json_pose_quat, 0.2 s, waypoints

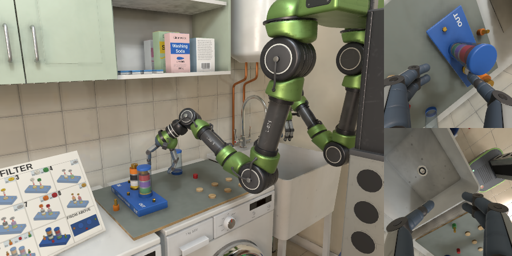R 444 -295 190, 0 0 -100, -87 49 0, 52, tips 0 -35 145, 12 34 147, -12 34 146. L 561 376 154, 19 21 -96, 64 72 28, 71, tips 0 46 145, 12 -42 146, -12 -41 146. Base. Camera -409 932 546, 78 -59 -21, -60 -80 -3
{"right": {"position": [0.444, -0.295, 0.190], "rotation": [0.002, 0.506, -0.863, 0.001], "gripper": 0.052, "thumb": [0.000, -0.035, 0.145], "index": [0.012, 0.034, 0.147], "middle": [-0.012, 0.034, 0.146]}, "left": {"position": [0.561, 0.376, 0.154], "rotation": [0.051, 0.354, 0.925, 0.131], "gripper": 0.071, "thumb": [0.000, 0.046, 0.145], "index": [0.012, -0.042, 0.146], "middle": [-0.012, -0.041, 0.146]}, "base": [0.000, 0.000, 0.000]}

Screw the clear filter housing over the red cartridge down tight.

{"right": {"gripper": 0.053, "index": [0.012, 0.035, 0.147], "middle": [-0.012, 0.035, 0.146]}, "left": {"position": [0.522, 0.382, 0.154], "rotation": [0.049, 0.346, 0.928, 0.127], "gripper": 0.065, "thumb": [0.000, 0.040, 0.145], "index": [0.012, -0.042, 0.147], "middle": [-0.012, -0.042, 0.146]}}
